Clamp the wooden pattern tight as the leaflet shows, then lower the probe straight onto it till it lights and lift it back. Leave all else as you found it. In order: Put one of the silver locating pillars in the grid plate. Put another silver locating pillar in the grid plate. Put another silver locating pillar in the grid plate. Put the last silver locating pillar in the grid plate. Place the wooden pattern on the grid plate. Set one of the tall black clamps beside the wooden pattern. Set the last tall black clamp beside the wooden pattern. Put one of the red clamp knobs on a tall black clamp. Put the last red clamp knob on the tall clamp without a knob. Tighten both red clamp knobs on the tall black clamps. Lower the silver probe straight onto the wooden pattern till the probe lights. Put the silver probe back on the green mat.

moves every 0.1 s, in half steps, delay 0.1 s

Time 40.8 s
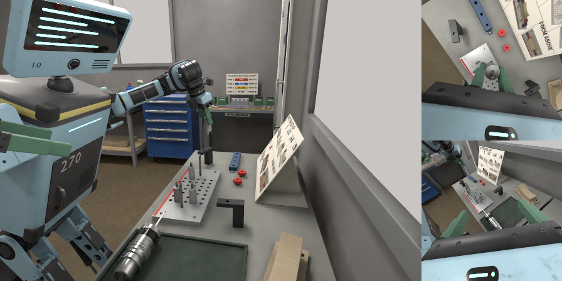C518 R436531344563544564572500430110e371577296 L496561481529594520558500419027e449522540

L486596491e505528506
L491606494e509542506
L495608496
L496610498
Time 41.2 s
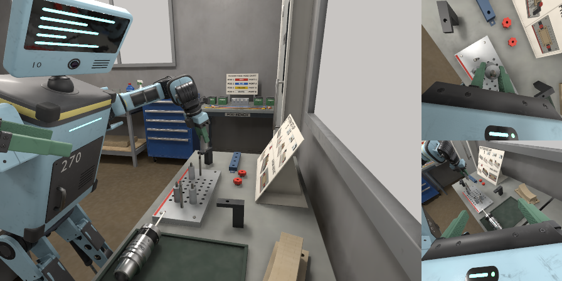C518 R437531344563544564572500430110e371577296 L493584480528594520558500419027e451530541

L499600498
L499586498
L499572498
L500554500
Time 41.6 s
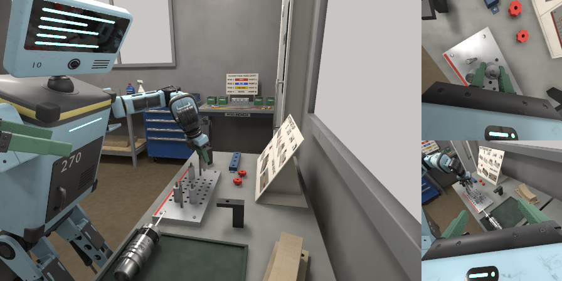C518 R437531344563544564572500430110e371577296 L493602479528594520558500418027e452538541

L500532500
L500512500
L500502500
hold
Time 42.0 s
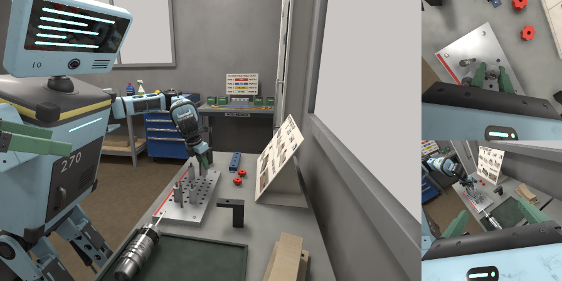C518 R437531344563544564572500430110e371577296 L493608479528594520558500418027e453542541

hold
L500500500
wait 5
L500502500
L500506500
L500510500
L500510500
